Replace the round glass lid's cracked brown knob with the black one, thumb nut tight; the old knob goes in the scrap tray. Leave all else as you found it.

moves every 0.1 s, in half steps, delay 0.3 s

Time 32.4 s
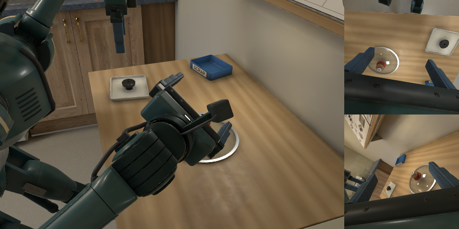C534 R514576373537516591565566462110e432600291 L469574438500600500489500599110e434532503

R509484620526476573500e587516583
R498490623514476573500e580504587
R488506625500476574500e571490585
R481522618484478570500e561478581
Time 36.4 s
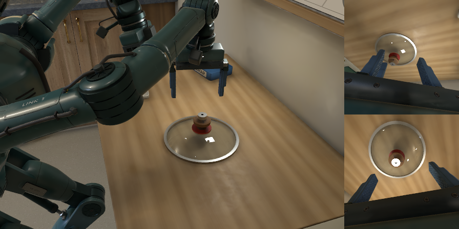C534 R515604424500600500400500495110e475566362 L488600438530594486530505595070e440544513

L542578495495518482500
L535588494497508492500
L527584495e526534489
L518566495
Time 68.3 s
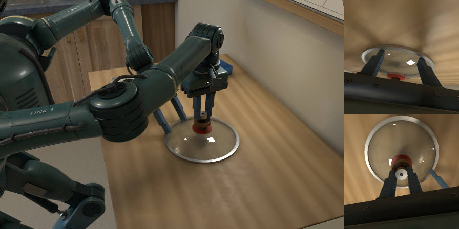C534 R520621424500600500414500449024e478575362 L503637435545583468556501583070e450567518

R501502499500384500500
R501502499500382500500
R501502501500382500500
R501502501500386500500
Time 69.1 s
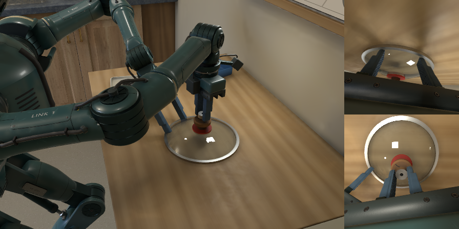C534 R520621424500600500559500419024e478577362 L503637435545583468556501583070e450567518

R501502501500384500500
R500502500500382500500
R500502500500382500500
R500502500500384500500
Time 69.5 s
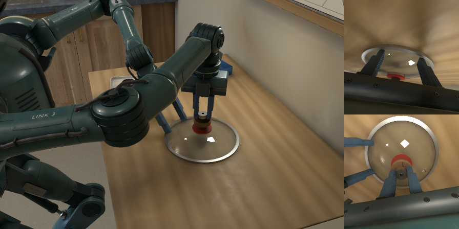C534 R520621424500600500599500489024e478578362 L503637435545583468556501583070e450567518

R500502500501386499500
R500502500501384499500
R500502500500382500500
R500502500500384500500
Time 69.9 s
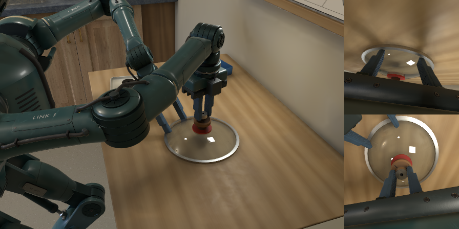C534 R520621424500600500575500567024e478578363 L503637435545583468556501583070e450567518

R500502500500384500500
R500502500500384500500
R500500500500392500500
R500498500499430501500
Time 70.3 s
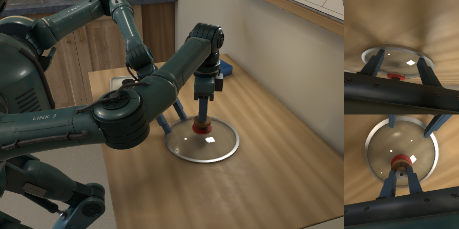C534 R520621424500600500500500600024e478579362 L503637435545583468556501583070e450567518

R500496500
R500494500
R500492500500500500500
hold
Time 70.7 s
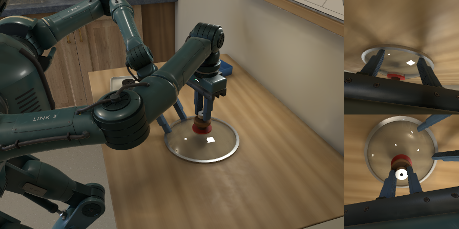C534 R520621424500600500442500581024e478579362 L503637435545583468556501583070e450567518

hold
hold
R503490500
R500478497
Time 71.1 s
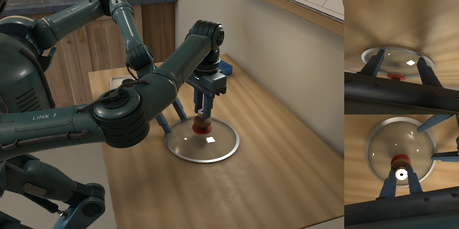C534 R519619424500600500441500581024e478578363 L503637435545583468556501583070e450567518

R490460488
R475452471
R454462452500502500500
R439482436500504500500e485478407
R431492428e477478398
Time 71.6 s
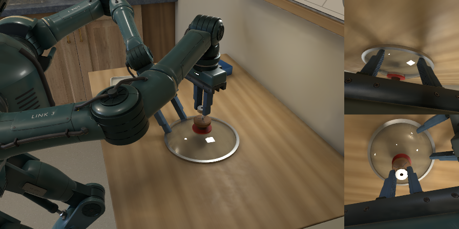C534 R519615423500600500442500581024e478576362 L503637435545583468556501583070e450567518

R428494425 L504510501
R428496428500502503500 L504500501
R429496426499504501500 L504484501504496501500
R428494425499504501500 L507452498504494501500
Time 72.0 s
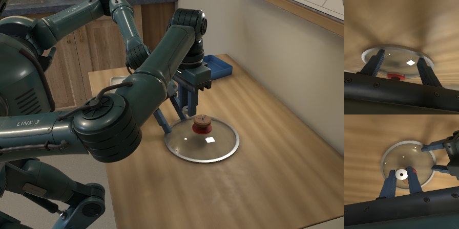C534 R507609411501600500443500582024e475572345 L503637435545583468556501583070e450567518

R428492428e450482418 L512426492501490501500
R431494433499502501500e447480424 L533424479503486503500
R441496443500504503500e454492438 L555440464504484504500
R460498458 L567464453503484506500
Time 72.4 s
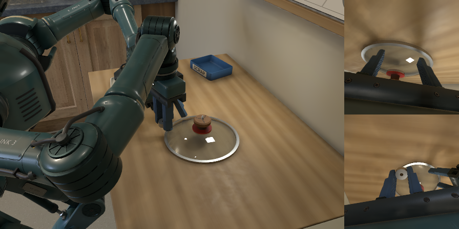C534 R492608396501600500445500583024e469572327 L503633435545584471554500584070e450565517

R473498473 L567484453502486504500
R487498488 L552498464501490501500
R496500496 L534500477501494501500
L515500489500496500500
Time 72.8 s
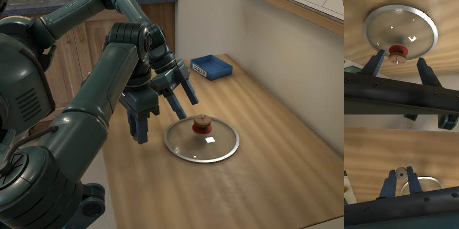C534 R481607384500600500446500584024e459570313 L512621430546586477546499589070e454559506

hold
hold
hold
L501500501
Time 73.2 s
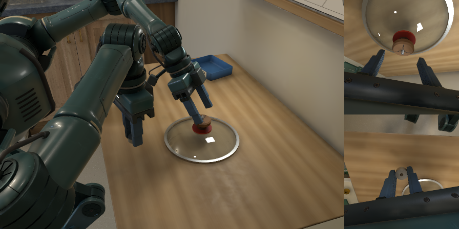C534 R479607382500600500446500584024e458570312 L521620423545587481540499592070e458561497

hold
hold
R499500501
hold
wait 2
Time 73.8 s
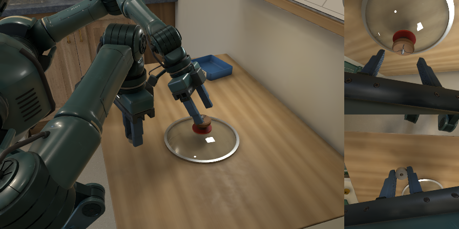C534 R479607382500600500446500584024e458570312 L522620423545587481540499592070e458561497

L500508500500500500494
L501516501
L501528501499500499500e503506500
L500534500
L500532500
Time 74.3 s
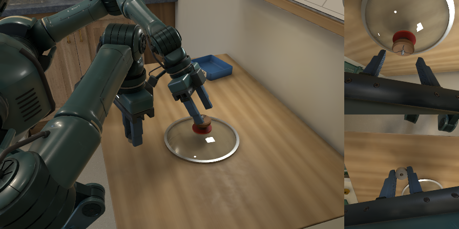C534 R479607382500600500446500584024e458570312 L522621423545587481540499592064e458561497

L500522500
L500512500
hold
hold
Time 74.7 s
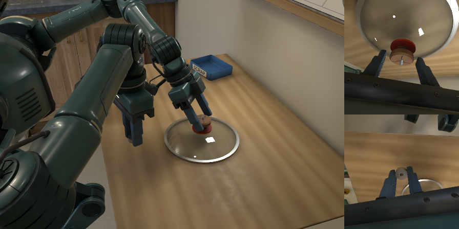C534 R479607382500600500446500584024e458570312 L522627423546587480540500592064e459563497

L500500500500500500476
hold
hold
hold
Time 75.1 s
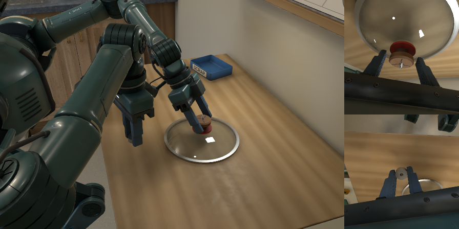C534 R479607382500600500446500584024e458570312 L522628423546587480540500592064e459563497

hold
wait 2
L500500500500500500490
hold
hold
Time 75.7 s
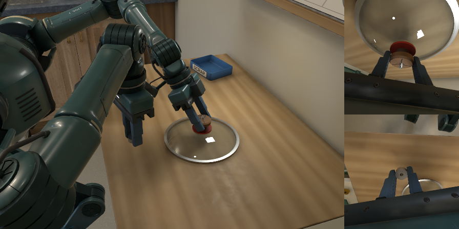C534 R479607382500600500446500584024e458570312 L522628423546587480540500592046e459563497

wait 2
L500488500
L500472500
R499500499 L500450500
L499438504
L502428515
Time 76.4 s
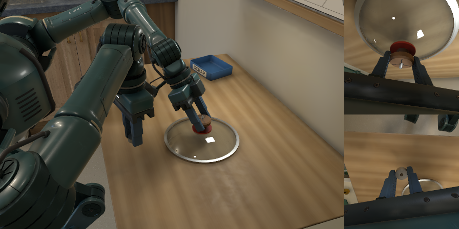C534 R479607382500600500446500584024e458570312 L522627423546587480540500592046e459563497

L506430532500498500500
L511456559500488500500
L515490582500480500500e478490542
L518508598500476500500
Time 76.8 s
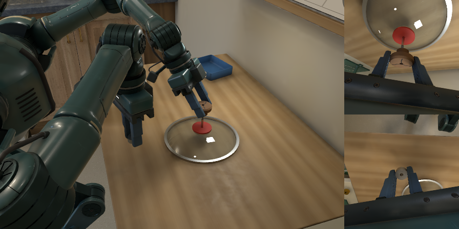C534 R478607382500600500446500584024e458570312 L522615425546587480540500592046e456559498

L520508608500476500500
L520508611500476500500
L521508610500478500500
L521508610500478500500
